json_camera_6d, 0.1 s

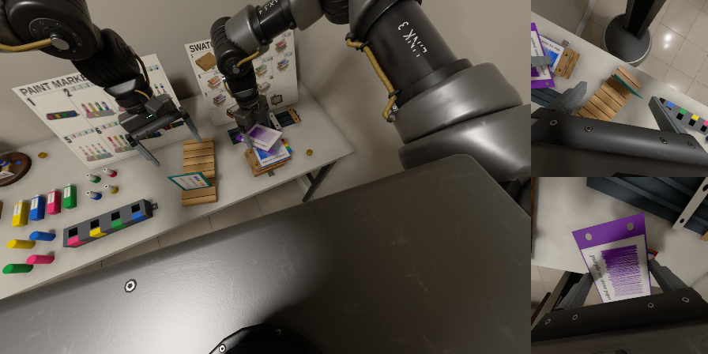R -23 -152 626, 20 54 82, 57 -74 35, 99. L -231 -72 463, 22 63 74, -78 57 -26, 110. Base. Head -18 65. Camera 1429, 0 -43 -90
{"right": {"position": [-0.023, -0.152, 0.626], "rotation": [-0.796, -0.395, 0.460, 0.571, -0.743, 0.350], "gripper": 0.099}, "left": {"position": [-0.231, -0.072, 0.463], "rotation": [0.589, 0.522, -0.617, -0.778, 0.572, -0.259], "gripper": 0.110}, "base": [0.000, 0.000, 0.000], "head": [-0.310, 1.129]}

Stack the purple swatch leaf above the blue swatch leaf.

{"right": {"position": [-0.011, -0.141, 0.635], "rotation": [-0.938, -0.196, 0.286, 0.305, -0.858, 0.412], "gripper": 0.093}, "left": {"position": [-0.242, -0.042, 0.480], "rotation": [0.378, 0.722, -0.579, -0.922, 0.352, -0.163], "gripper": 0.110}, "base": [0.000, 0.000, 0.000], "head": [-0.310, 1.129]}
